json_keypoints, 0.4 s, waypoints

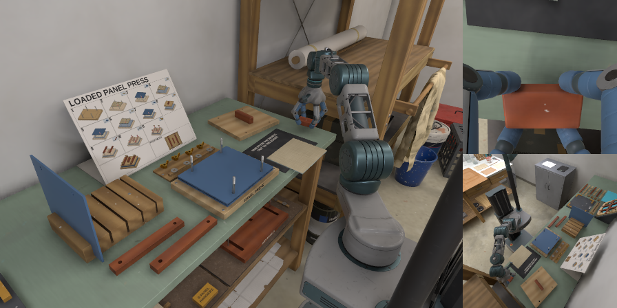R 518 -482 49, 0 0 -100, 81 -59 0, 62, tips 0 -40 156, 40 0 157, 0 41 157, -41 0 157. Base. Camera -32 687 666, 54 -65 -54, -76 -65 2
{"arm": {"points": [517.5, -481.9, 169.1, 484.9, -457.5, 49.1, 550.8, -505.6, 49.2], "thumb": [0.0, -39.9, 156.3], "index": [40.2, 0.0, 156.8], "middle": [0.0, 40.7, 156.6], "ring": [-40.8, 0.0, 157.0]}, "base": [0.0, 0.0, 0.000]}

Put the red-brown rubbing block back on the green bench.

{"arm": {"points": [516.5, -482.5, 145.0, 489.7, -462.5, 24.9, 544.3, -502.3, 25.1], "thumb": [0.0, -34.9, 154.8], "index": [31.7, -0.5, 153.8], "middle": [-1.0, 30.6, 153.6], "ring": [-31.2, -0.5, 153.5]}}
